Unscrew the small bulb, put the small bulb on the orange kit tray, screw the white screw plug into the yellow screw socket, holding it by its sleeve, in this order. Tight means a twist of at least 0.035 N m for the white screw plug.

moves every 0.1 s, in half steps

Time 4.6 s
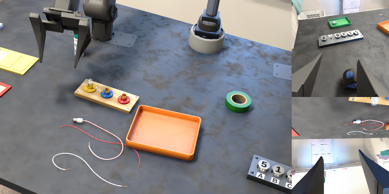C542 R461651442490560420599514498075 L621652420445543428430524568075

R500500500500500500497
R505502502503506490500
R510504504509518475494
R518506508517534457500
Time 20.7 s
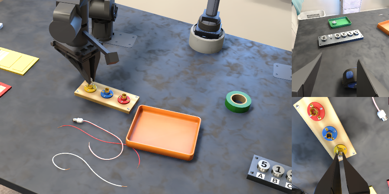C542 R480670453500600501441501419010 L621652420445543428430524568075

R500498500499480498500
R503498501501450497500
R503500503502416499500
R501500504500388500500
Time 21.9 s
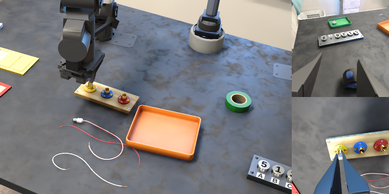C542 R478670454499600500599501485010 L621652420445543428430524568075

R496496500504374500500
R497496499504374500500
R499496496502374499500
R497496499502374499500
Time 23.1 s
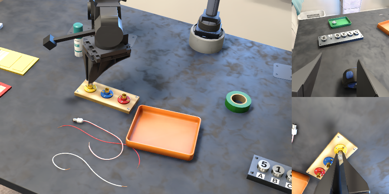C542 R479670452500600501446499584010 L621652420445543428430524568075

hold
hold
R497494499498500501513
hold
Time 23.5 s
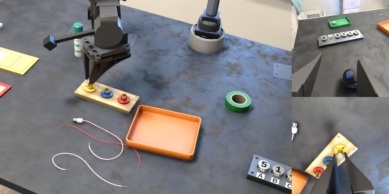C542 R479670452500600500445500583023 L621652420445543428430524568075

hold
hold
R497494499498512501500
R497496499498536501500
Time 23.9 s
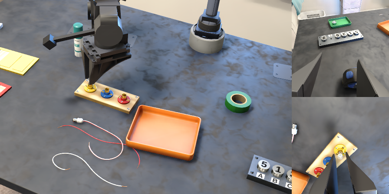C542 R479670452500600500449500586023 L621652420445543428430524568075

R494498500499568503500
R494502500501600502500
R496502501501618502500
R498500501499624503500
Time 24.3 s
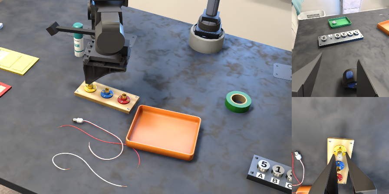C542 R478670453499600501505499600023 L621652420445543428430524568075

R500500500499626503500
R498500501498628501500
R499500503498628501500
R499500503499626503500
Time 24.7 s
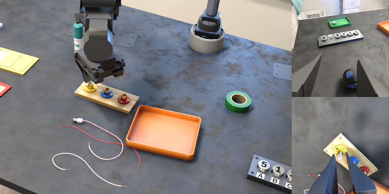C542 R478670454499600500586500551023 L621652420445543428430524568075

R501500502501626502500
R503500503501626502500
R503500503501630502500
R503500501501628502500
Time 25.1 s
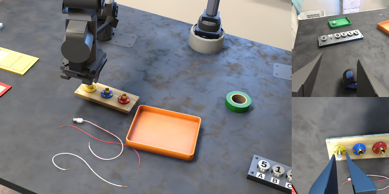C542 R479670454499600501595501467023 L621652420445543428430524568075

R503500501501626502500
R503500503501628502500
R504498505501628502500
R501498504501628502500
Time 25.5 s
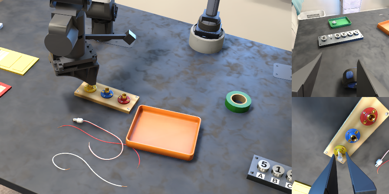C542 R480670454500600502536502407023 L621652420445543428430524568075

R503498501501628502500
R502500499500628500500
R502500499498614501497
R500500500500590500500
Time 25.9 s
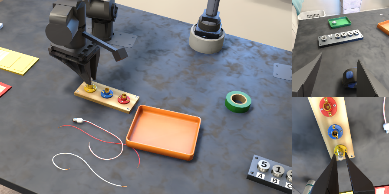C542 R480670453500600502464502407020 L621652420445543428430524568075

R499498498500560500497
R502498499500530500500
R503500503500510500497
hold
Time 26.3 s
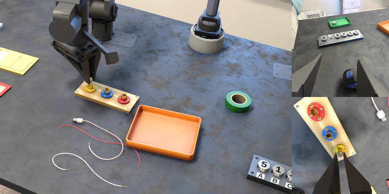C542 R480670453500600502441501419014 L621652420445543428430524568075

R503500501499504498497
R502498499
R502498499500502500497
hold
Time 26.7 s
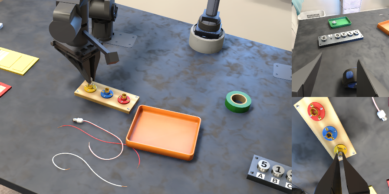C542 R480670454500600502442502419010 L621652420445543428430524568075

R499498498500490500500
R500498500499468498500
R502498499499434498500
R501498502499400498500
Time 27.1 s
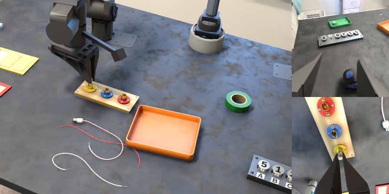C542 R479670454499600501468501405010 L621652420445543428430524568075

R501498504501380497500
R501498504501372497500
R497498503501372497500
R496498501501372497500
